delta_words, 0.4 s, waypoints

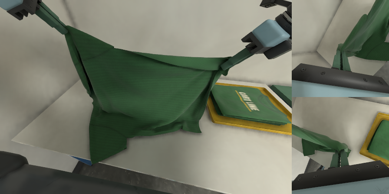R 264 154 293, -30 89 35, 90 14 42, 4. L -266 68 372, 21 84 50, 16 47 -87, 3. Base. Head 9 46. Camera 484, 0 72 70, 100 0 0

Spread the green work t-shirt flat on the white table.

R down 1 tipaway 0 open 1 L right 0 tipaway 0 open 1
